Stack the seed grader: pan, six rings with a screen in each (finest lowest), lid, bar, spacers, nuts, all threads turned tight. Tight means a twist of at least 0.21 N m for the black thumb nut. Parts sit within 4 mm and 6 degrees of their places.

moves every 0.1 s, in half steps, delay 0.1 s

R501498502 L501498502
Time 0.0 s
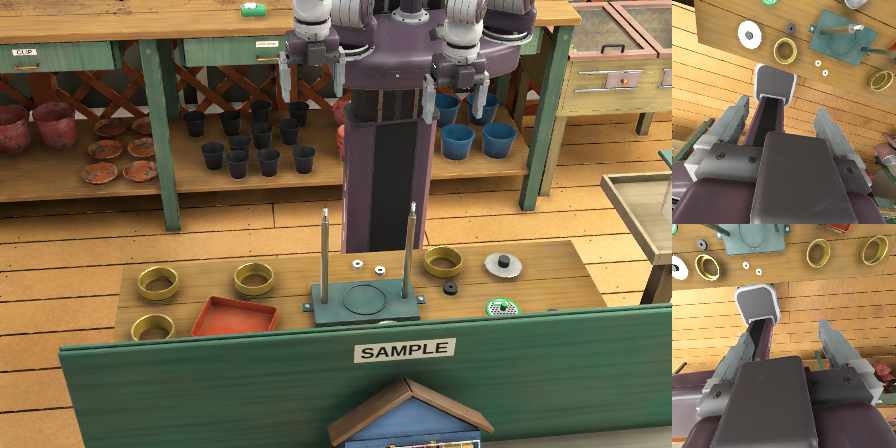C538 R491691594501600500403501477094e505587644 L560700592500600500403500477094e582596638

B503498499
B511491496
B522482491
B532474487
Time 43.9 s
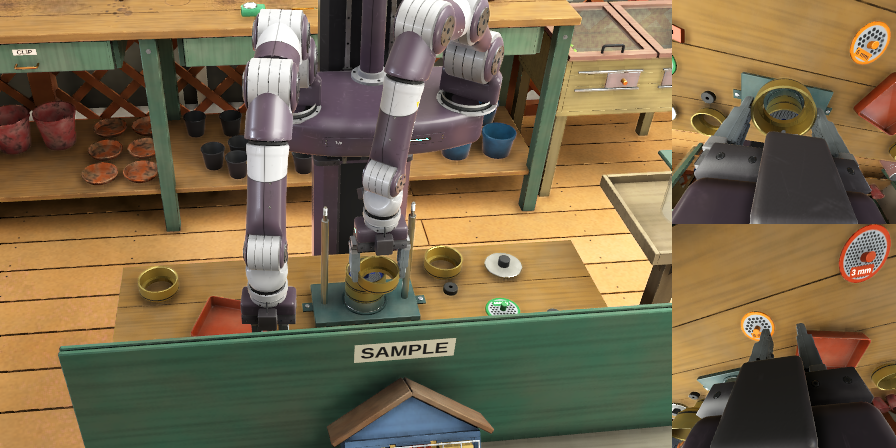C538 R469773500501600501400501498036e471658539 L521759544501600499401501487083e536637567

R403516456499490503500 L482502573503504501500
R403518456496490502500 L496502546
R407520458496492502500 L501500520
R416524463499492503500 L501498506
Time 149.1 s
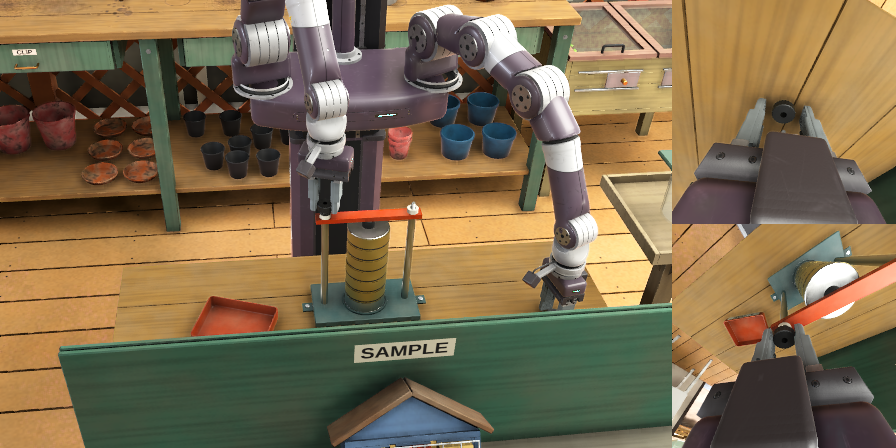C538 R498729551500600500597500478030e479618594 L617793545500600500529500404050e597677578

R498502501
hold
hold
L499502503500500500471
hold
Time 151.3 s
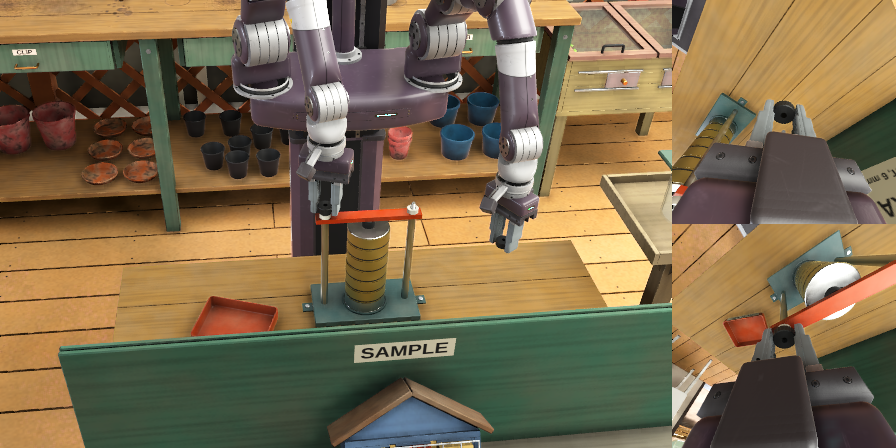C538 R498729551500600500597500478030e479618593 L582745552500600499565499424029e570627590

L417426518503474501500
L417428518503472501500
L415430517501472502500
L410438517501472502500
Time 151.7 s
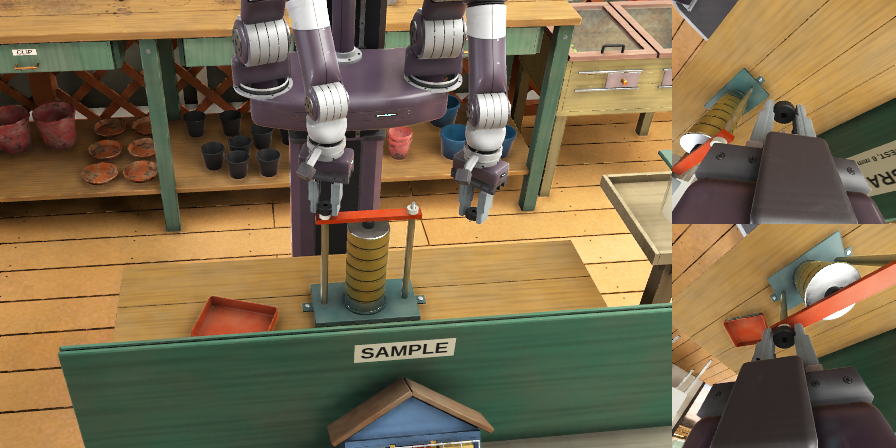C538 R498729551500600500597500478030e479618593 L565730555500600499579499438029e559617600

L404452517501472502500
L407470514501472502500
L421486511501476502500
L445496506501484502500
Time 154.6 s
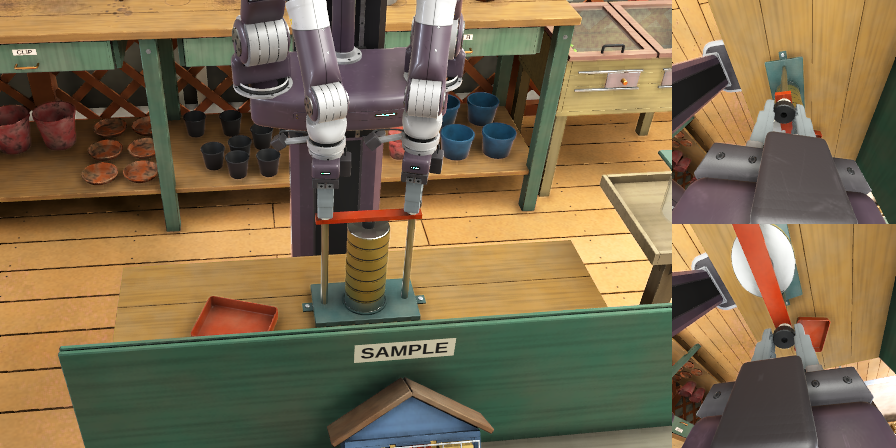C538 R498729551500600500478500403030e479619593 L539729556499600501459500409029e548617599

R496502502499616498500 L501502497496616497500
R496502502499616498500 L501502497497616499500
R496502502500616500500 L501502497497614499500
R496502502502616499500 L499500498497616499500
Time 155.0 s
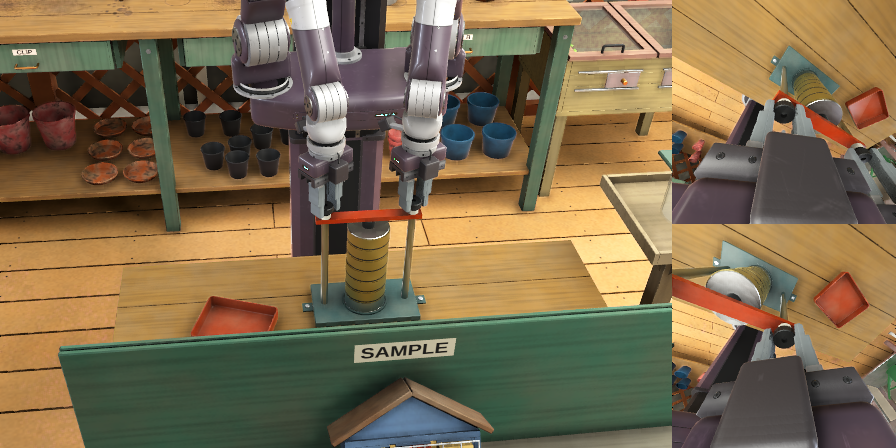C538 R498729551500600499413500451030e479619593 L540729556499600501405500468029e548617599

R499500503502616499500 L499500498497618499500
R499500503502616499500 L498500496496616500500
R499500503501616497500 L498500496496616500500
R499500503501614497500 L498500496496616500500
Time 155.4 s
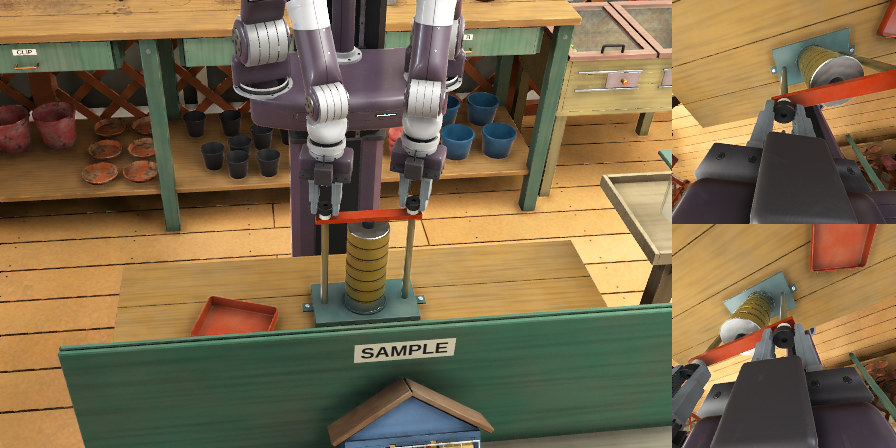C538 R498729551500600500406500533030e480619593 L540729556500600501413499550029e548617600

R499500503499614498500 L496500497497616499500
R499500503499616498500 L496500497497616499500
R499500503499614498500 L496500497497616499500
R499500503499614498500 L496500497497616499500
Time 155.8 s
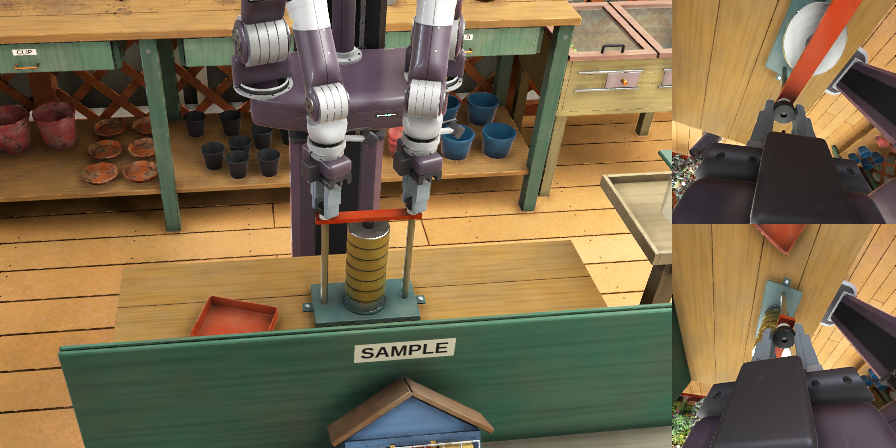C538 R498729551499600500461499592030e480619593 L540729556500600501479499598029e548617600

R499500503499614498500 L496500500498616501500
R498500501499614498500 L496500500497616499500
R498500501499614498500 L496498500497614499500
R498500501497616499500 L496498500498616501500
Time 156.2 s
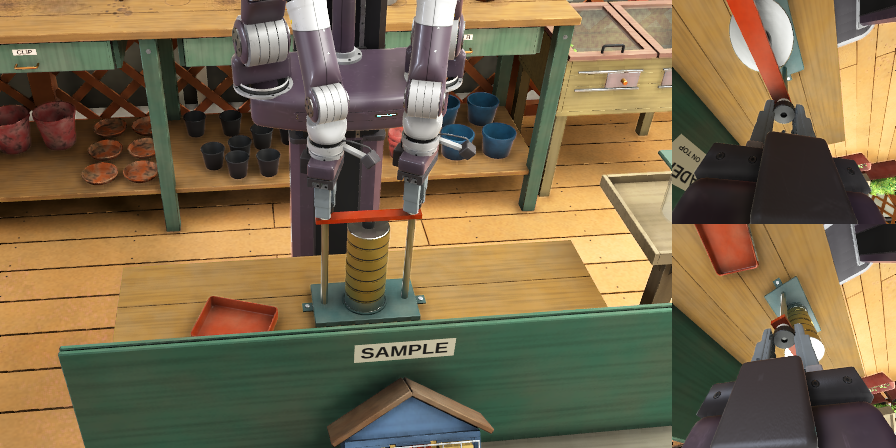C538 R498729551500600501542499591030e479619593 L540729556500600501559499581029e548618599

R498500501497606499514 L496498502498608501515
R498500501497570499500 L496498502498570501500
L496498502498526501500
hold
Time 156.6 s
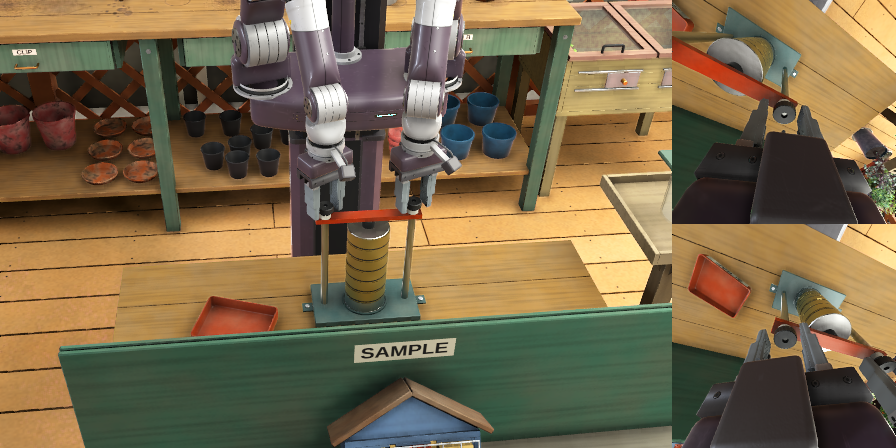C538 R497729551500600500582500558044e479619593 L539729556500600500591500542044e548618600

R502498504500492500500 L501498502498492501500
R501498502500454500500 L501498502498454501500
R501498502500410500500 L501500502500412500500
R499498503500390500500 L499500503501390502500
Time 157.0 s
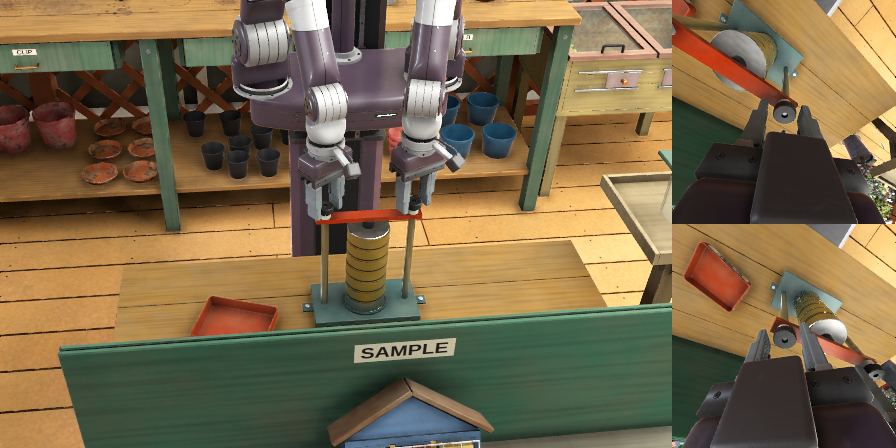C538 R498729551500600500558500581044e479619593 L540729556500600500573500568044e548617600

R499500503500386500500 L499498503501386502500
R499500503498384501500 L501498502500384500500
R501498502498386501500 L501498502500386500500
R501498502500386500500 L499498503501386502500
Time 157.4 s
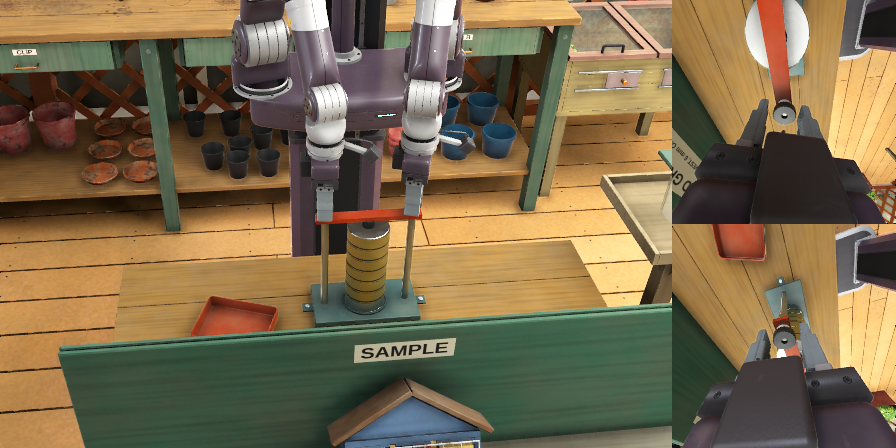C538 R498729551500600500479500598044e479619594 L540729556500600500498500600044e548617600

R500498500500386500500 L499498503501386502500
R498498501500384500500 L500498500501384502500
R499498503501386502500 L501500502500384500500
R499498503499386503500 L499500503500386500500
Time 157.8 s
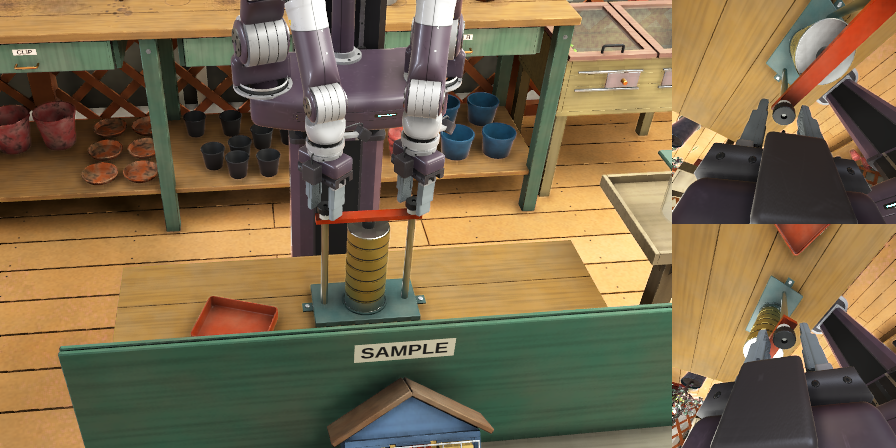C538 R497729551500600500414500550044e479619593 L540729556500600500424500566044e548618600

R501500502498384501500 L499498503501386502500
R499500503500386500500 L499498503501386502500
R499498503500388500500e499504498 L501498502501386502500e499496494
R501498502500386500500 L499498503500386500500
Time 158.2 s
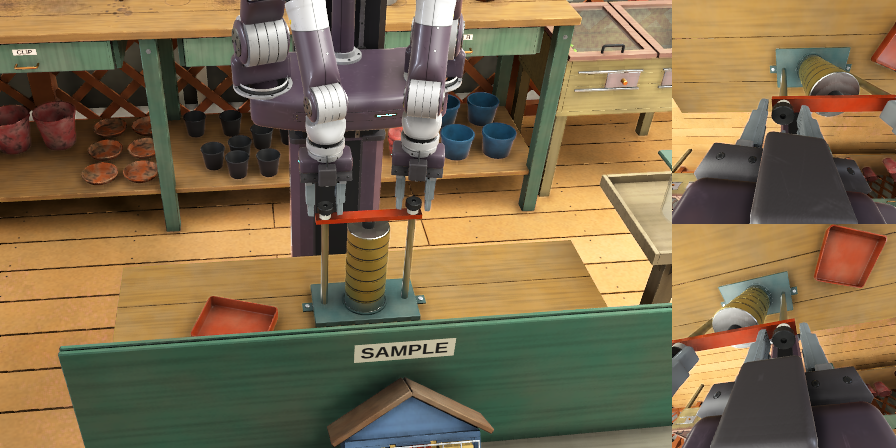C538 R498729551501600500405501470044e479619593 L540729556500600500401500488044e548617599

R501498502500384500500 L499498503500386500500
R499500503499384503500 L499500503501386502500
R499498503498386501500 L501498502499384503500
R499498503500386500500 L501498502500384500500
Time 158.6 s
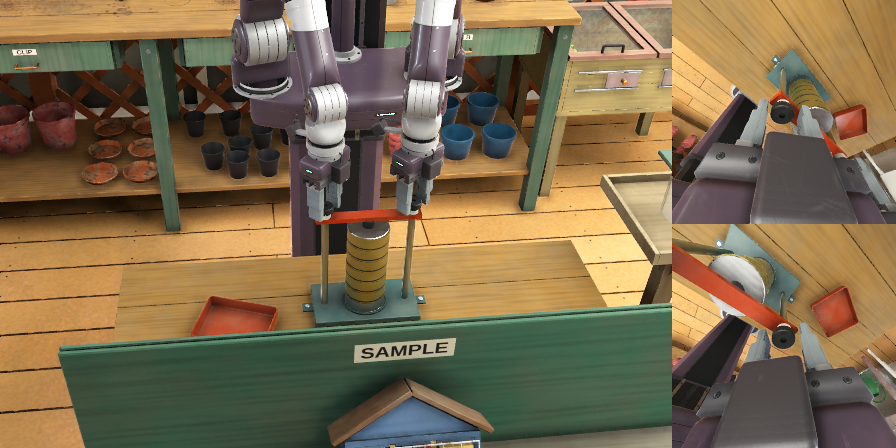C538 R498729551500600500459500409044e479619593 L540729556499600500442500418044e548617599

R499498503500386500500 L499498503500386500500
R501498502498384501500 L499500503501386502500
R501498502498384501500 L501500502499386503500
R501498502498386501500 L501498502500386500500
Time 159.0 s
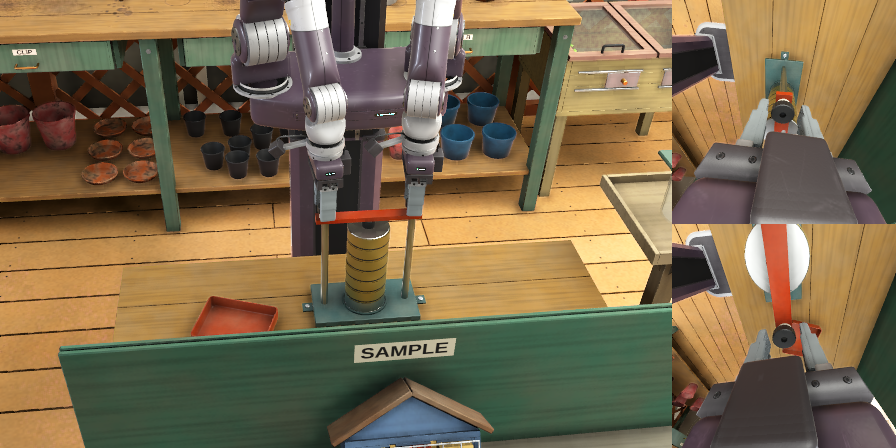C538 R498729551501600500541500409044e479619594 L540729556499600500522500402044e548617599

R499498503500386500500 L499498503500386500500
R499498503500386500500 L499498503500386500500
R499500503498392501500 L499498503500392500500
R501500502498432501500 L501498502500432500500
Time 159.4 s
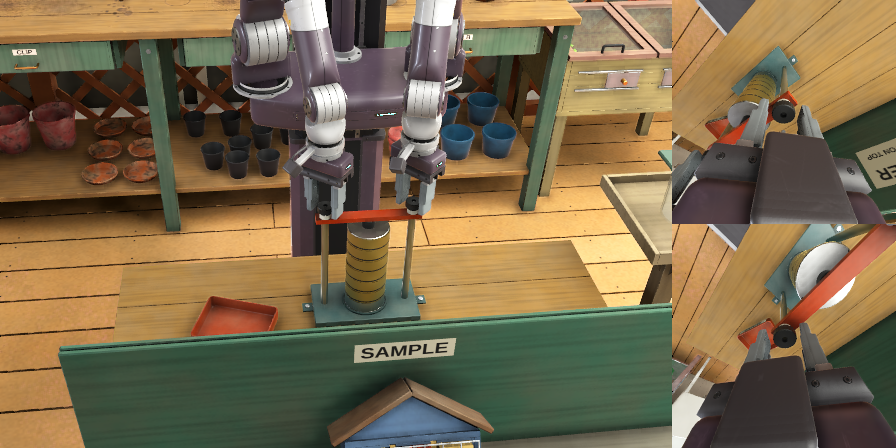C538 R498729551501600500595499467044e479619594 L540729556500600500586500449044e548617599

L501498502500474500500
R499498503500496500500
R499498503500500500476 L499500503498500501477
hold
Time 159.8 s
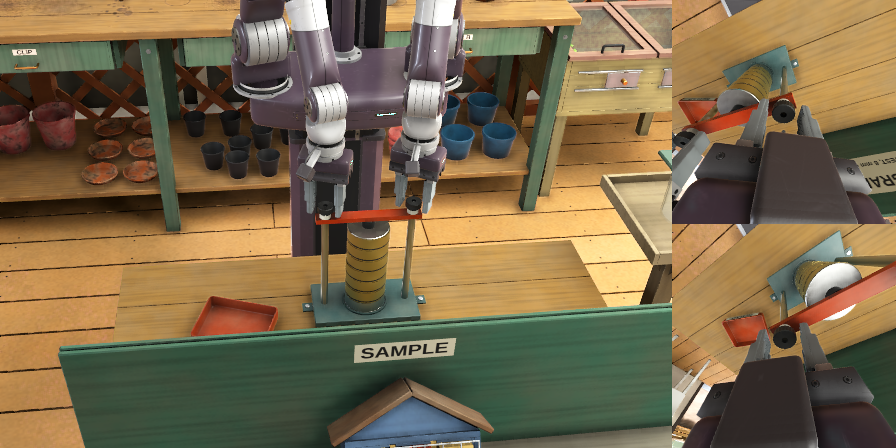C538 R498729551500600500598500479036e479619594 L540729556500600500592500460039e548617599

L499498503
hold
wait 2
R498498501500548500500 L499498503500546500500
R498498501500594500500 L499498503500594500500
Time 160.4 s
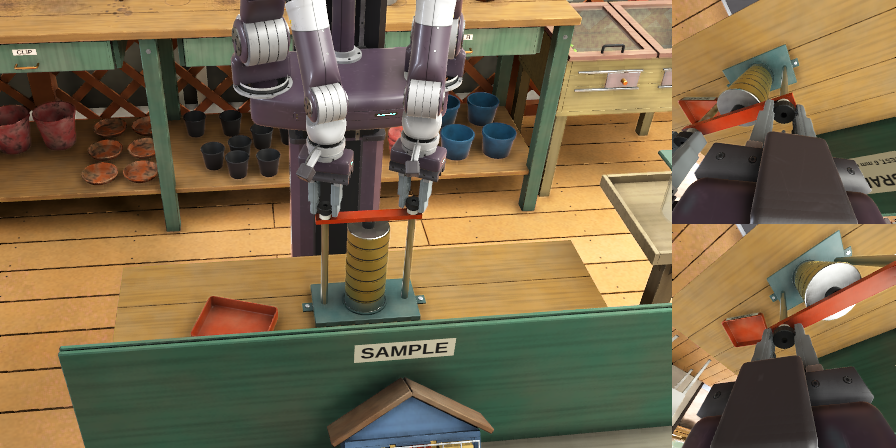C538 R498729551500600500594500466030e479619594 L540729556499600500586500449029e548617599

R498498501500612500500 L501498502499612498500
R498498501500614500500 L501498502499614498500
R498498501500614500500 L501498502499614498500
R498498501499616498500 L501498502499616498500
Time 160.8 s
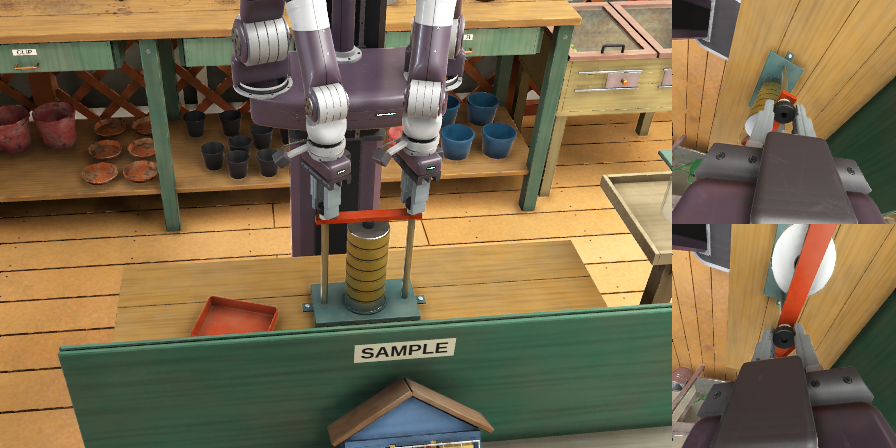C538 R498729551500600500539500408030e479619593 L539729556499600500521500402029e548617599

R498498501499616498500 L502498499499616498500
R498498501499614498500 L502498499497614499500
R498498501499614498500 L502498499496614497500
R498498501499616498500 L501498497496616497500
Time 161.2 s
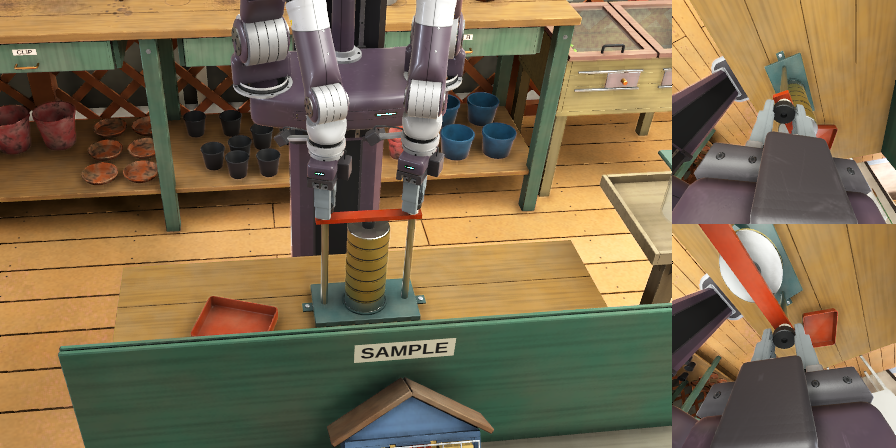C538 R498730551500600500458500409030e479619593 L539729556499600500441500419029e548617599

R498498501499616498500 L501498497497614499500
R498498501500616500500 L501498497499616498500
R498498501499614498500 L501498497497614499500
R498498501499614498500 L498498496497614499500
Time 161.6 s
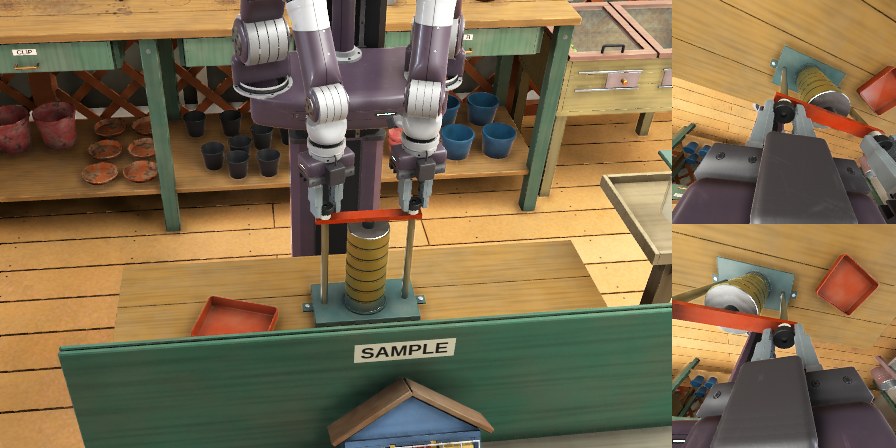C538 R498730551500600500404500471030e479619593 L540729556499600500401499490029e548617599

R498498501499614498500 L498498496497614499500
R498498501501614497500 L498498496497614499500
R498498501501614497500 L498498496497614499500
R498498501499616498500 L496498497497616499500
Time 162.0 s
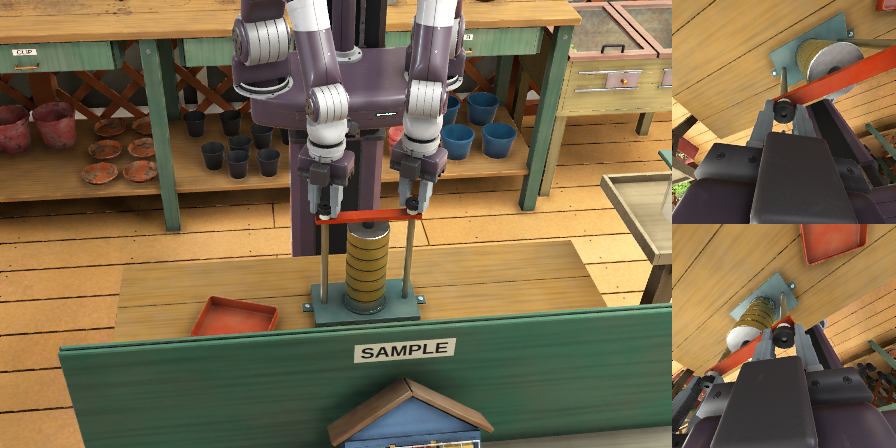C538 R498730551500600500414500552030e479619593 L540729556499600501426499567029e548618599

R498498501499614498500 L496498497497616499500
R498498501499614498500 L496498497497614499500
R498498501499616498500 L496498497497614499500
R498498501499614498500 L496498500496614500500
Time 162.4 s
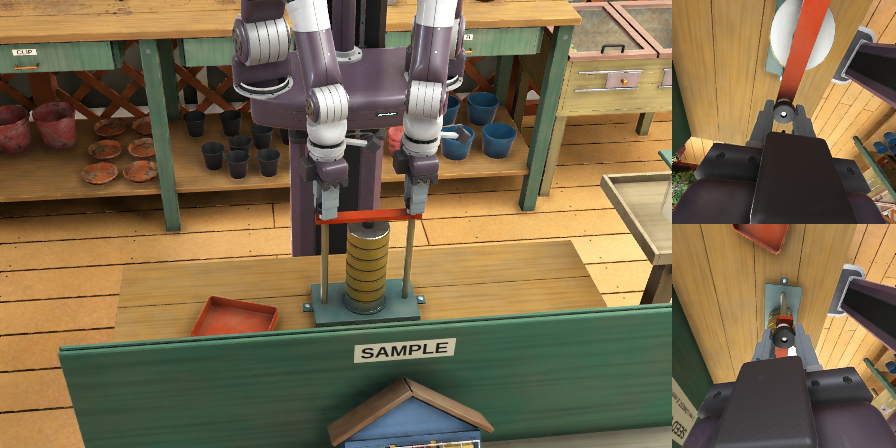C538 R498730551500600501481499598030e480619593 L540729556500600501500499600029e548618599

R498498501499614498500 L496498500496616500500
R498498501497616499500 L496498500497616499500
R498498501497616499500 L496498500498614501500
R498498501497608499514 L496498502498608501515
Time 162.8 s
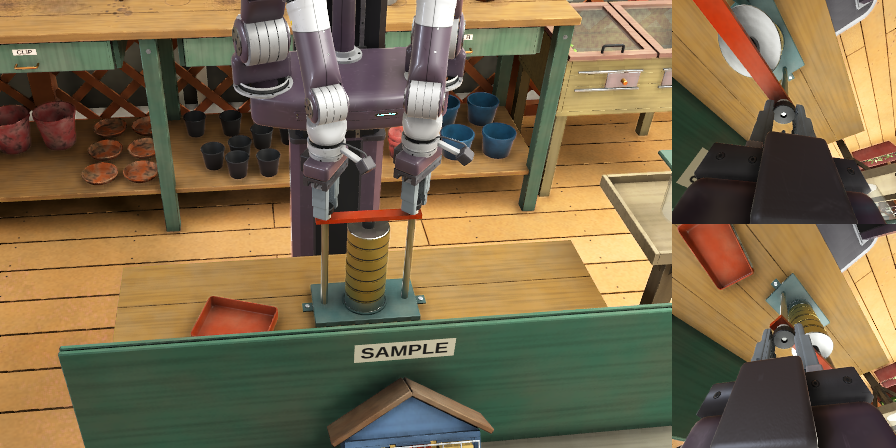C538 R498730551500600501560499580030e479619593 L540729556500600500574500567029e548618599

R498498501497568499500 L496498502498570501500
R498498501498526501500
L498498501500504500500
hold
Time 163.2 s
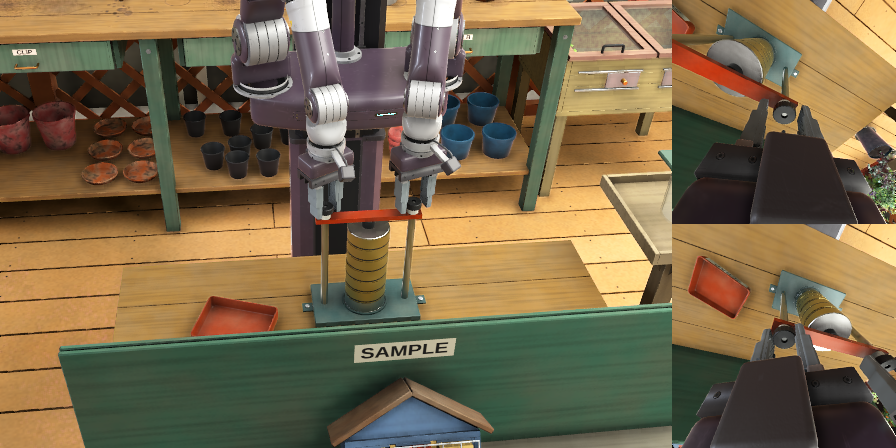C538 R498730551500600500582500558044e479619593 L540729556499600500591500541044e548618599

hold
R499498503500492500500 L501498502500492500500
R500498504500452500500 L502498504500452500500
R499500503500410500500 L501498502500410500500
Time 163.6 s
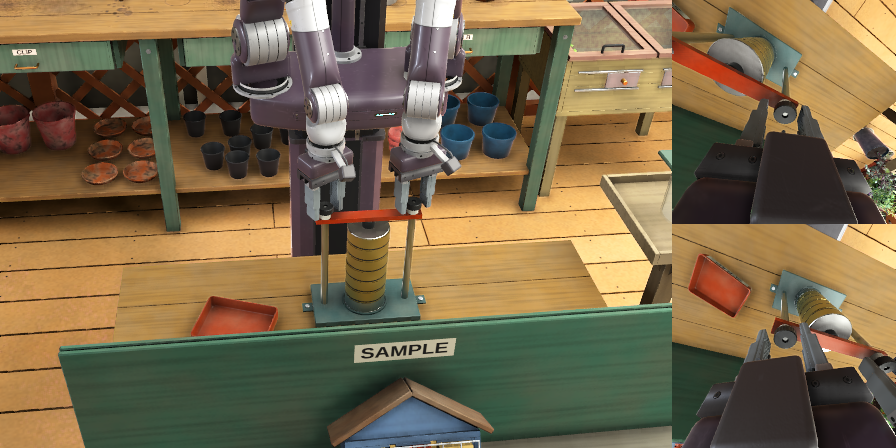C538 R498730551500600500573500568044e479619593 L540729556500600500585500553044e548618599

R499500503500390500500 L499498503500390500500
R501498502500388500500 L499500503500388500500
R501498502500386500500 L499500503500386500500
R499498503500384500500 L501498502501384502500
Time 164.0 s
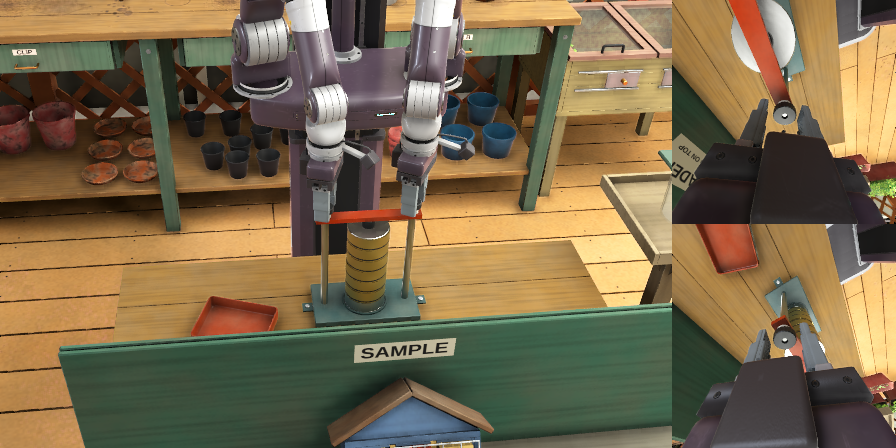C538 R498730551500600500500500600044e479619593 L540729556500600500519500598044e548618599

R499498503500386500500 L501498502499384503500
R501498502500386500500 L499498503500386500500
R501498502498384501500 L499498503500386500500
R499498503498384501500 L499498503501386502500
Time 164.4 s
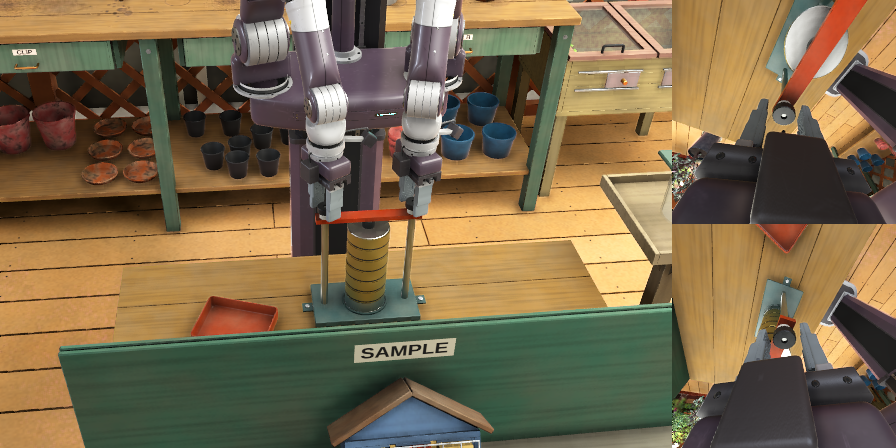C538 R498730551500600500426500567044e479619593 L540729556500600500440500580044e548618600

R499498503500384500500 L501498502501384502500
R499500503501388502500 L501498502501386502500
R501500502501386502500 L501500502500386500500
R501498502500384500500 L499500503500386500500
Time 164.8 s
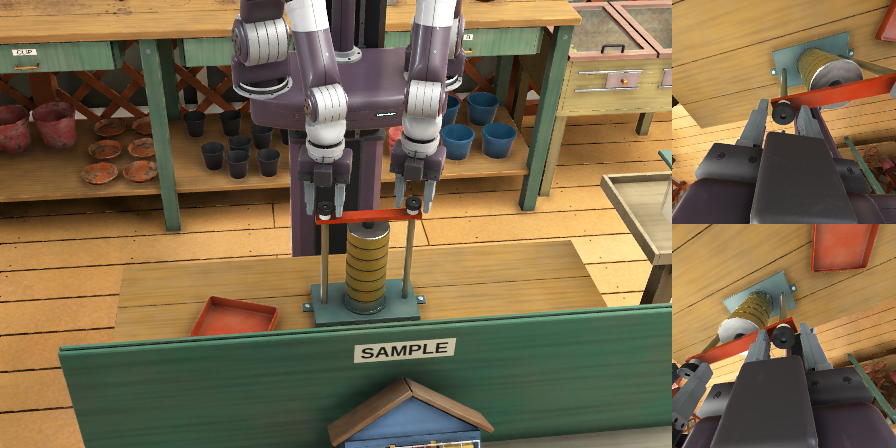C538 R498730551500600500401500490044e480619593 L540729556500600500400500509044e548618600

R499498503500384500500 L499498503501384502500
R499498503498386501500 L499498503499384503500
R499498503498386501500 L499498503500386500500
R499498503500388500500 L499498503500388500500
